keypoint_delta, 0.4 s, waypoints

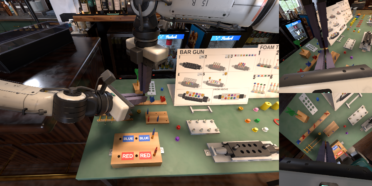R 18 283 320, 1 100 0, 66 -1 -76, 6. L 12 328 314, 64 50 58, 67 0 -74, 7. Base. Camera 1349, 0 69 72, 100 0 0

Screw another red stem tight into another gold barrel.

R501500500520500500476500500 L501500500495499505504499495 B500500500
